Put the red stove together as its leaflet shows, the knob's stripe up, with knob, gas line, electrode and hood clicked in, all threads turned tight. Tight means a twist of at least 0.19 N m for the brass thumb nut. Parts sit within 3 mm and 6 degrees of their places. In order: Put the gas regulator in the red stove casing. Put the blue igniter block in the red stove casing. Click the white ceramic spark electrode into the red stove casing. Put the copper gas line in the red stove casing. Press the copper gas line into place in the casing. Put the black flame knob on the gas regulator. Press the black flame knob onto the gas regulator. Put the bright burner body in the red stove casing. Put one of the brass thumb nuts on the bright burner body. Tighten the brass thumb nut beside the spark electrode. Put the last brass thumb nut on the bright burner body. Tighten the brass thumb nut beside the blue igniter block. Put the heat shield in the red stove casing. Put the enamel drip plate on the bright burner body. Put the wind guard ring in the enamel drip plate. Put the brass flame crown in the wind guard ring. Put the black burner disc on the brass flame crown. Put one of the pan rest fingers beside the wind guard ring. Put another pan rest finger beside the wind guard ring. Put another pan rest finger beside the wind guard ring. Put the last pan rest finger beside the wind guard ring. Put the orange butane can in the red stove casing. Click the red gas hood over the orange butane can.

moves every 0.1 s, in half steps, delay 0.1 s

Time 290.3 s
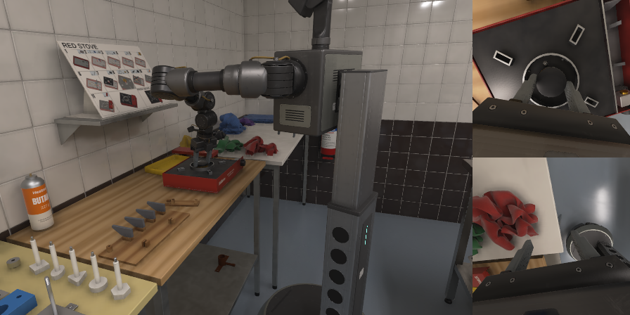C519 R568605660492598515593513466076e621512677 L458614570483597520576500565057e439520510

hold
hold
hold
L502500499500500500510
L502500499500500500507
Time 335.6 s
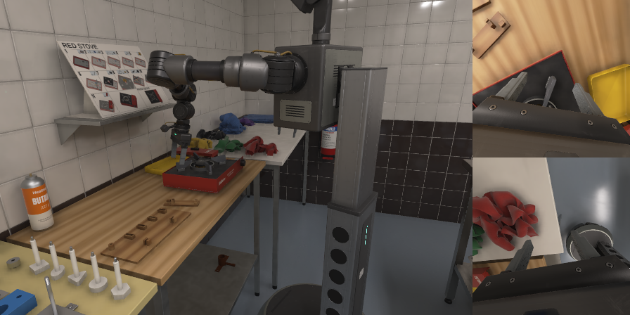C519 R568605660492598515593513466076e621511677 L429605552477597497441489580091e437509501

L403502404529438521500e485506378
L406502407530440521500
L409504409532438520500
L411504410536440519500
L411508410538442519500
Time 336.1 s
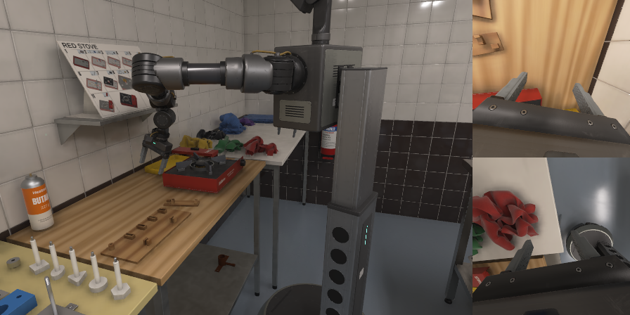C519 R568605660492598515593513466076e621511677 L406606529461592506414461533091e435513471

L409506409540442518500e523524386
L409508411542444516500e526518398
L412506414543446515500
L412504414547448514500
L412502414549448514500
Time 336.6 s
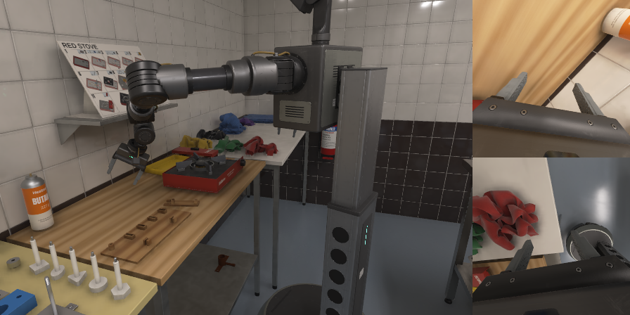C519 R568605660492598515593513466076e621511677 L384607508444582514418449474091e442519446

L409502411553450513500
L409500411555454512500
L411496410555458512500e527516455
L409492411558460513500e521516470
L415490415557462511500e512520484
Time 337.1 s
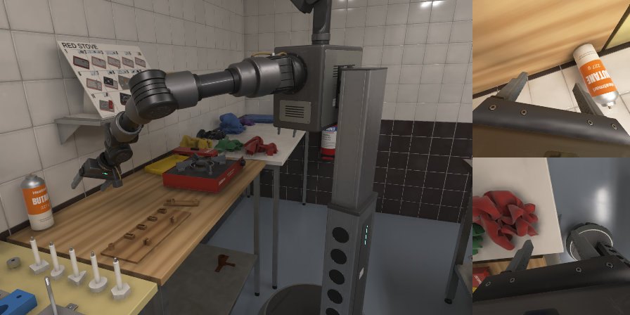C519 R568604660492598515593513466076e621511677 L362607485429567523443466425091e449524433

L421492422552468509500e505528496
L430492434548474508500e502528506
L437496444541480507500e498532515
L448500462531486506500e494534522
L461504479521492502500e489530528
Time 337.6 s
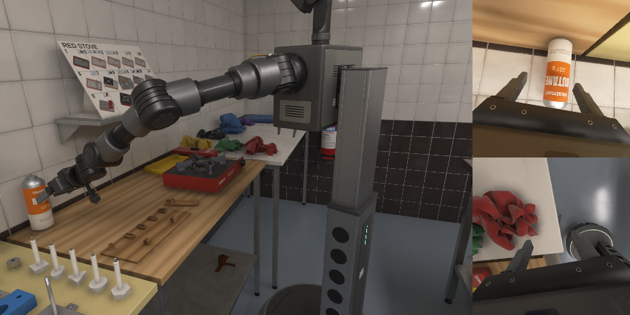C519 R568605660492598515593513466076e621511677 L345606468420552529463495407091e449531435

L478504494511496501500
hold
hold
hold
hold
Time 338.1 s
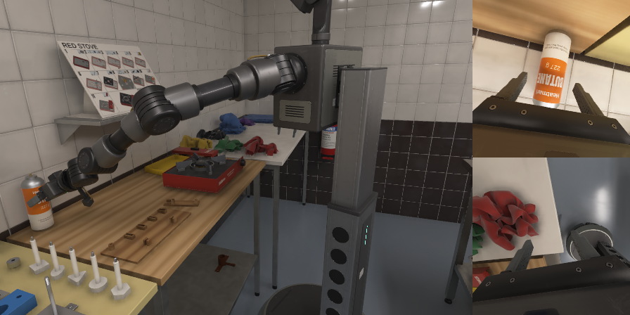C519 R568605660492598515593513466076e621511677 L342606468419550530465500406091e448533438

L483512505
L466522511
L459528515502500499500
L462524514
L468518511501498502500
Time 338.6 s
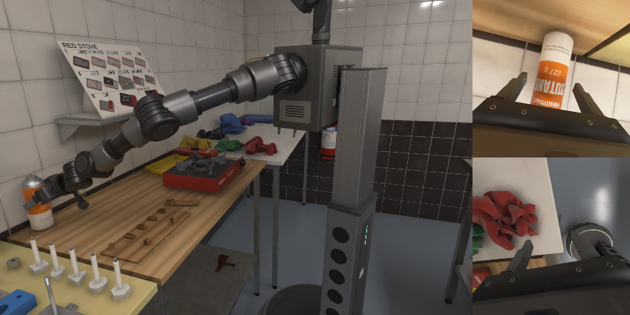C519 R568605660492598515593513466076e621511677 L335611470419551531465501406091e445542449

L477512508
L489508505
hold
hold
hold
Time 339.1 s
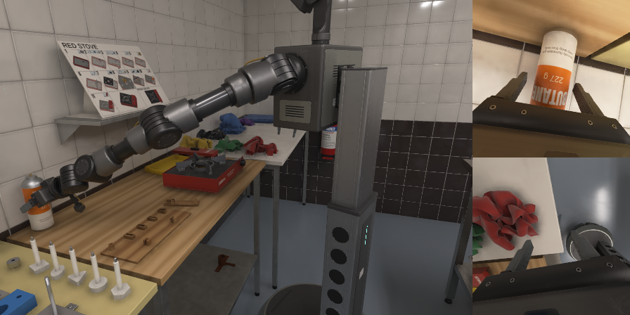C519 R568605660492598515593513466076e621511677 L332613471419550530466500406091e445548456

L499498498500500500460
L500498500500500500460
L500500500500500500460
L500500500500500500460
L500500500500500500460
L500500500500500500490
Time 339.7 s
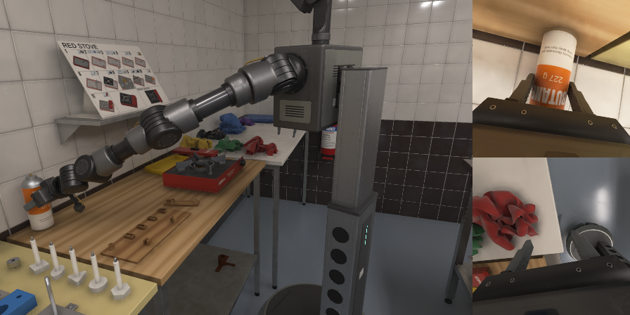C519 R568605660492598515593513466076e621511677 L332613471419550530466500406064e445548457

L501490502500500500490
L503476503498502501490
L512466513494504502500
L531472529486508502500
L554476554478516502500
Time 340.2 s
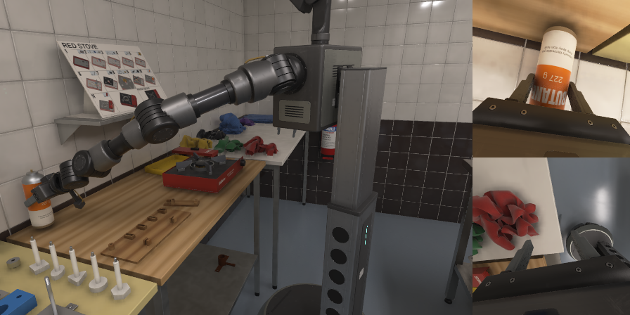C519 R568604660492598515593513466076e621511677 L334609474419551529463496407064e444539449

L574480575468524505500e503434451
L587480590462528504500e502438462
L593484599458530505500e502448477
L594482603456534506500
L594482603456536506500
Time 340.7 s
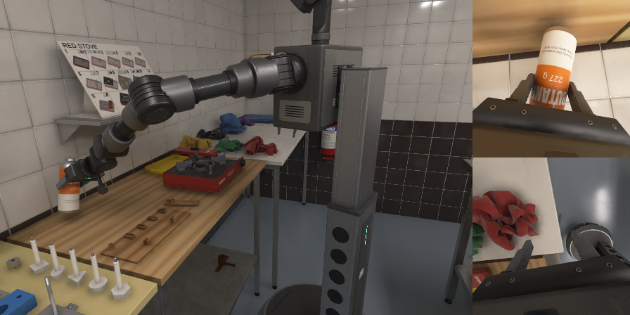C519 R568604660492598515593513466076e621511677 L355605495424558530445466424064e445525441

L594478601458536507500
L594476603458536507500e487476522
L592474603456538508500e482470532
L590472602455538508500e475470546
L592468603455540510500e474470559
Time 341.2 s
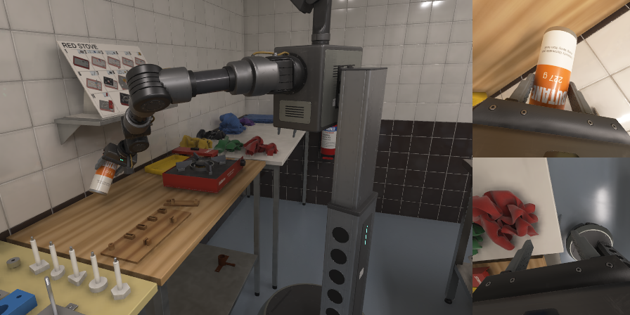C519 R568604660492598515593513466076e621511677 L377599519429564530429440462064e442519446

L592466603455540510500e470470574
L590462602455542510500e471462591
L590462602453544511500e470458612
L590462602453544511500e477450630
L590464602453544511500e484452647
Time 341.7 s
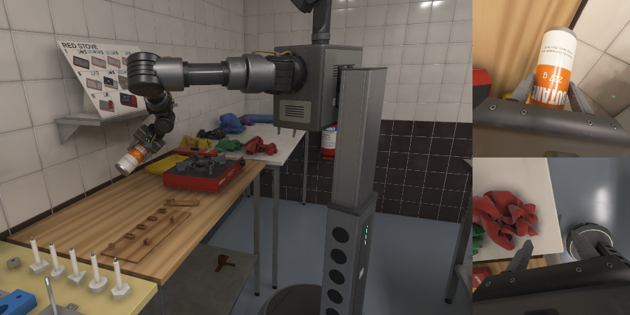C519 R568605660492598515593513466076e621511677 L400591543434570528431429513064e436510468

L590464604451546511500e497448658
L592470602451548511500e510450661
L594476601451548511500e525452661
L596486600453550509500e537462660
L598496602453550509500e548474653
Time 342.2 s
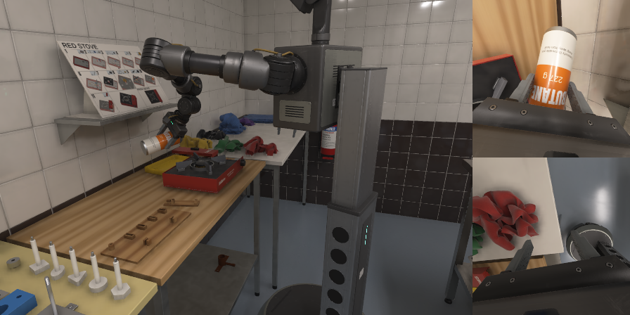C519 R568605660492598515593513466076e621511677 L422585567439575525454440565064e439498506

L596504602454552506500e558482646
L598516600454552506500e572478642
L597522596456552506500e576484629
L596532594459552503500e577504616
L595540590461550502500e575522602
